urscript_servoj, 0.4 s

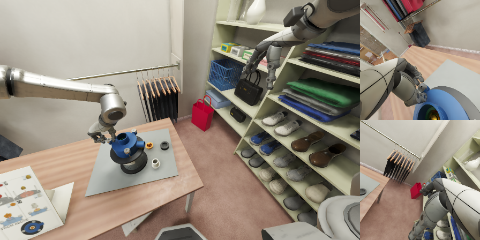R joints 64 84 -17 113 -94 100 -138, 498 -324 528, 0 0 -100, 100 0 0, 104, tips 9 -10 133, 25 112 135, 7 113 135, -11 113 131. L joints 99 58 -109 105 -99 91 -32, 548 286 229, 0 0 -100, -12 -99 0, 29, tips 15 -28 134, 25 -73 135, 7 -73 135, -11 -44 71. Torso joints 765. Base. Camera 137 -12 699, 73 -10 -68, -13 -99 0
servoj([1.1115, 1.4736, -0.2956, 1.9653, -1.6327, 1.7429, -2.4084]) # right
rq_move(0) # right
set_thumb([0.009, -0.010, 0.133]) # right
set_index([0.025, 0.112, 0.135]) # right
set_middle([0.007, 0.113, 0.135]) # right
set_ring([-0.011, 0.113, 0.131]) # right
servoj([1.7262, 1.0134, -1.8954, 1.8376, -1.7365, 1.5969, -0.5516]) # left
rq_move(183) # left
set_thumb([0.015, -0.028, 0.134]) # left
set_index([0.025, -0.073, 0.135]) # left
set_middle([0.007, -0.073, 0.135]) # left
set_ring([-0.011, -0.044, 0.071]) # left
set_torso([0.765])
set_base([0.000, 0.000, 0.0000])

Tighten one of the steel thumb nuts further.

servoj([1.7345, 1.0293, -1.9002, 1.8766, -1.7887, 1.5673, -0.6188]) # left
rq_move(216) # left
set_thumb([0.016, -0.035, 0.134]) # left
set_index([0.025, -0.066, 0.135]) # left
set_middle([0.007, -0.065, 0.136]) # left
set_base([0.000, 0.000, 0.0001])
